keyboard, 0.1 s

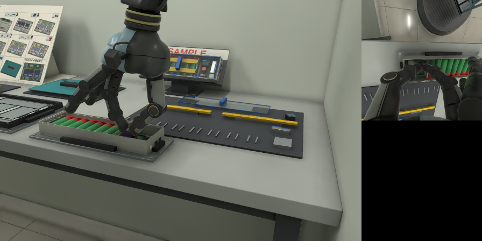R -95 209 560, -17 98 6, -92 -18 35, 4, tips 0 -14 176, 30 113 166, 0 12 179, -30 113 166. Base. Camera 269, 1 34 94, 100 -2 0

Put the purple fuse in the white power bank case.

> x4
